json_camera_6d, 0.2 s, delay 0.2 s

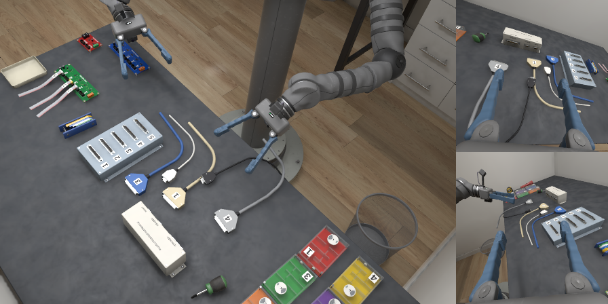R -241 -254 1277, 43 88 -19, -89 38 -25, 124. L 16 -3 1172, -76 65 7, -60 -74 30, 124. Camera 1073, 8 -57 -82
{"right": {"position": [-0.241, -0.254, 1.277], "rotation": [0.146, -0.273, -0.951, -0.892, 0.379, -0.246], "gripper": 0.124}, "left": {"position": [0.016, -0.003, 1.172], "rotation": [-0.241, -0.187, -0.952, -0.604, -0.739, 0.298], "gripper": 0.124}}

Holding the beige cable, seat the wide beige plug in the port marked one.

{"right": {"position": [-0.241, -0.254, 1.277], "rotation": [0.146, -0.273, -0.951, -0.892, 0.379, -0.246], "gripper": 0.124}, "left": {"position": [0.006, -0.012, 1.194], "rotation": [-0.472, -0.185, -0.862, -0.537, -0.715, 0.447], "gripper": 0.124}}
